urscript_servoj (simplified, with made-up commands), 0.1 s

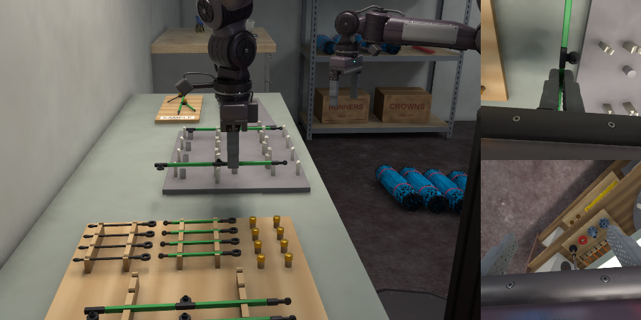R joints -17 5 -15 114 1 -97 15, 352 -149 81, 0 0 -100, 0 100 0, 110. L joints 55 95 -98 111 -47 -12 -37, 266 452 85, 0 0 -100, 67 -75 0, 5. Torso joints 819. Base. Camera -298 1130 412, 59 -73 -35, -78 -63 0
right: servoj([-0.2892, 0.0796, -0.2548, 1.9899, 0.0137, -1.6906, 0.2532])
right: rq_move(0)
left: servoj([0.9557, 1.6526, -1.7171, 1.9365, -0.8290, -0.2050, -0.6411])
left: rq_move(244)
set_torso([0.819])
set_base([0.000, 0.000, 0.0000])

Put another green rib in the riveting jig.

left: servoj([0.9739, 1.5133, -1.6678, 1.9536, -0.9209, -0.2729, -0.4987])
left: rq_move(255)
set_base([0.000, 0.000, 0.0002])
